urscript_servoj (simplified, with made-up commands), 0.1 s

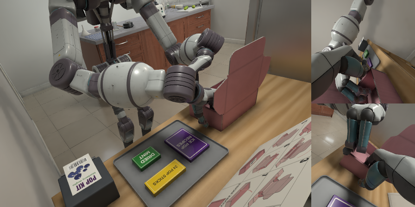R joints 64 26 -46 67 89 -74 -71, 791 -91 916, 8 13 -99, -1 99 13, 30, tips 21 33 153, 30 84 154, 6 83 155. L joints 42 8 -24 93 60 -71 -75, 725 -92 968, 45 -31 -84, 15 95 -27, 0, tips 47 -77 128, 30 -53 79, 8 -50 80. Torso joints 545. Base. Camera 1120 -558 1363, -68 49 -54, 65 75 -14
right: servoj([1.1117, 0.4535, -0.8057, 1.1664, 1.5449, -1.2867, -1.2320])
right: rq_move(191)
right: set_thumb([0.021, 0.033, 0.153])
right: set_index([0.030, 0.084, 0.154])
right: set_middle([0.006, 0.083, 0.155])
left: servoj([0.7401, 0.1367, -0.4181, 1.6168, 1.0503, -1.2461, -1.3077])
left: rq_move(255)
left: set_thumb([0.047, -0.077, 0.128])
left: set_index([0.030, -0.053, 0.079])
left: set_middle([0.008, -0.050, 0.080])
set_torso([0.545])
set_base([0.000, 0.000, 0.0000])

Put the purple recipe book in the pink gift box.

right: servoj([1.0972, 0.4627, -0.8069, 1.2018, 1.5260, -1.2590, -1.1817])
right: rq_move(194)
right: set_thumb([0.021, 0.035, 0.153])
right: set_middle([0.006, 0.082, 0.155])
left: servoj([0.7378, 0.1880, -0.4278, 1.6588, 1.0880, -1.2443, -1.2826])
left: set_thumb([0.046, -0.079, 0.126])
left: set_index([0.030, -0.052, 0.079])
left: set_middle([0.007, -0.050, 0.080])
